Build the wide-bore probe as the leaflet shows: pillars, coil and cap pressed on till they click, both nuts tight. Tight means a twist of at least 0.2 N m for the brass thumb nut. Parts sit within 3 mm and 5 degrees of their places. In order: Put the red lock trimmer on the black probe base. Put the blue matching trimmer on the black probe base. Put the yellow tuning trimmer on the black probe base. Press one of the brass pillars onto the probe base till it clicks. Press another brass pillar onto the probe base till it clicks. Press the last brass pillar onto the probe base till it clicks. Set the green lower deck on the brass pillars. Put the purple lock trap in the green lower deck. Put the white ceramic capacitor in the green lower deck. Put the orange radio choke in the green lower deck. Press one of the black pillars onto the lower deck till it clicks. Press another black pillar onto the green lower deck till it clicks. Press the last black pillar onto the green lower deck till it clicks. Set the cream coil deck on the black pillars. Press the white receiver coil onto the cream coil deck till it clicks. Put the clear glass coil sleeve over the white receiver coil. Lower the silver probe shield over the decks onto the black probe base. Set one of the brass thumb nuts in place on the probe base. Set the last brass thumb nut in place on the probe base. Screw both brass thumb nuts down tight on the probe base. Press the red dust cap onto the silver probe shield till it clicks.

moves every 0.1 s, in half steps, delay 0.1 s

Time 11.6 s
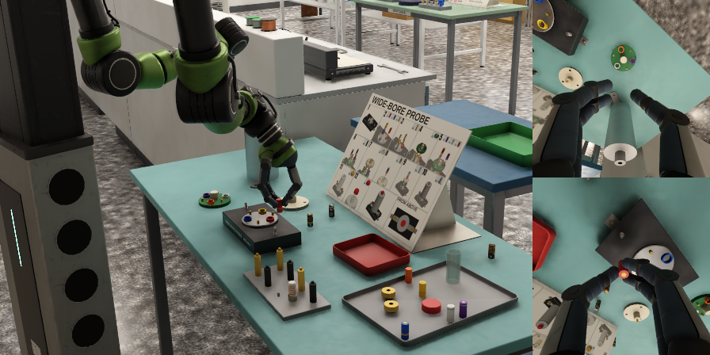C520 R497661651501600499404501527002t500490645i512510647m488508646e468578575 L457630717500600500420500560025t500522646i512480647m488480647e409580647

R482520513t500505498m500496499
Rt500504499i500493497m500497499
R499504498
hold
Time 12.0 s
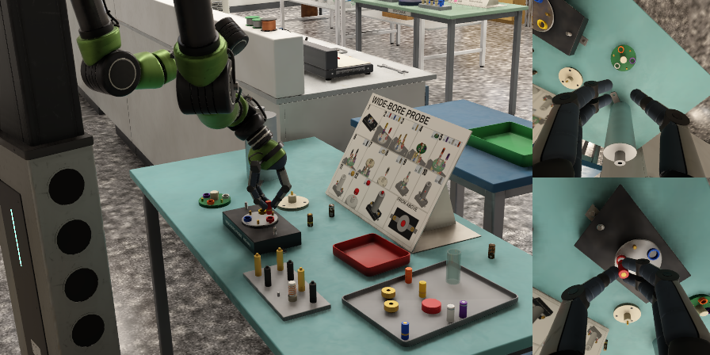C520 R492665655500600499404500527003t500489645i512510647m488508646e467576580 L457630717500600500420500560025t500522646i512480647m488480647e409580647

Rt500505498i500494498
hold
hold
hold
